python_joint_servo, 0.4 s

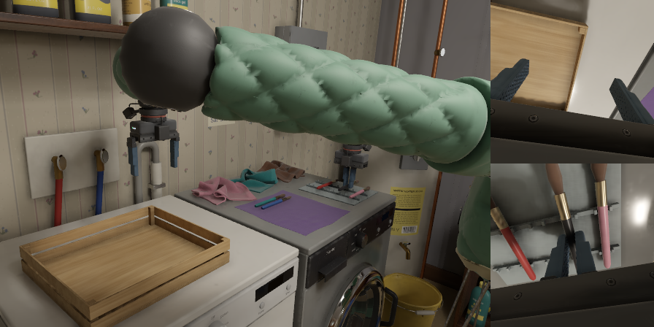R joints 99 61 -112 126 -96 76 -25, 605 -275 41, 0 0 -100, -100 -1 0, 11. L joints 111 56 -113 95 101 -83 36, 819 413 187, 0 0 -100, 0 -100 0, 110. Torso joints 652. Base. Camera 35 944 449, 64 -72 -26, -74 -67 4
right.servo_j([1.720, 1.064, -1.959, 2.208, -1.670, 1.319, -0.434])
right.gripper.move(0.011)
left.servo_j([1.931, 0.980, -1.979, 1.653, 1.757, -1.447, 0.622])
left.gripper.move(0.110)
torso.move(0.652)
base.move(0.000, 0.000, 0.000)

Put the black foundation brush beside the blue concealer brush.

right.servo_j([1.740, 1.050, -1.950, 2.211, -1.652, 1.331, -0.420])
right.gripper.move(0.008)
left.servo_j([1.927, 0.980, -1.980, 1.653, 1.754, -1.443, 0.622])
torso.move(0.656)
